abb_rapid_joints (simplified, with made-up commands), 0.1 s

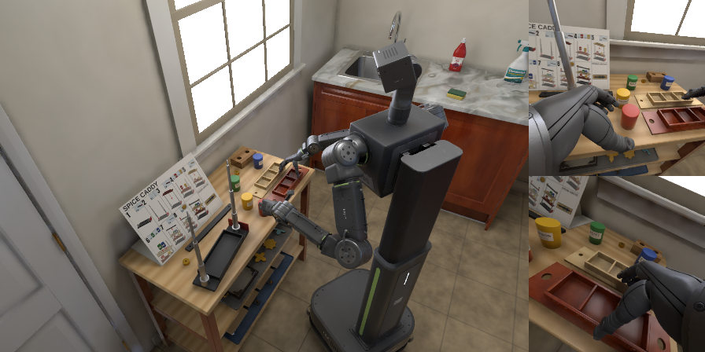R joints 52 7 -81 61 54 -34 31, 533 113 72, -18 29 -94, 85 53 0, 81, tips 13 -10 103, 18 89 104, 3 90 105, -11 90 102, -24 88 86. L joints -48 12 30 131 52 -38 31, 309 332 153, 45 -54 -71, -77 -64 0, 59, tips 12 -5 105, 18 -77 106, 3 -77 105, -10 -77 102, -22 -75 92. Torso joints 832. Base. Camera -624 853 1217, 68 -35 -64, -49 -87 -4
T_ROB_R: MoveAbsJ [51.6,6.7,-81.1,61.5,54.2,-34.1,31.4], v10, fine, tool0;
T_ROB_R: g_MoveTo 80.6;
T_ROB_R: Set_thumb [12.6,-10.4,103.3];
T_ROB_R: Set_index [17.7,89.0,104.3];
T_ROB_R: Set_middle [3.3,89.6,105.3];
T_ROB_R: Set_ring [-10.5,89.9,102.2];
T_ROB_R: Set_little [-23.6,87.9,85.7];
T_ROB_L: MoveAbsJ [-47.5,12.2,30.3,131.1,52.3,-38.3,31.0], v10, fine, tool0;
T_ROB_L: g_MoveTo 59.0;
T_ROB_L: Set_thumb [12.1,-5.1,104.6];
T_ROB_L: Set_index [17.9,-76.8,105.6];
T_ROB_L: Set_middle [3.4,-76.5,104.9];
T_ROB_L: Set_ring [-10.3,-76.9,102.4];
T_ROB_L: Set_little [-22.3,-75.1,91.5];
Set_torso [831.9];
Set_base [0.0,0.0,0.0];

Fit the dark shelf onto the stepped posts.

T_ROB_R: MoveAbsJ [49.6,3.5,-81.7,55.0,55.3,-30.5,28.2], v300, fine, tool0;
T_ROB_L: g_MoveTo 58.9;
T_ROB_L: Set_thumb [12.2,-5.1,104.6];
T_ROB_L: Set_index [17.9,-76.0,105.2];
T_ROB_L: Set_middle [3.4,-76.2,104.7];
T_ROB_L: Set_ring [-10.2,-76.8,101.7];
T_ROB_L: Set_little [-23.1,-77.8,91.1];
Set_base [0.3,-0.1,0.0];
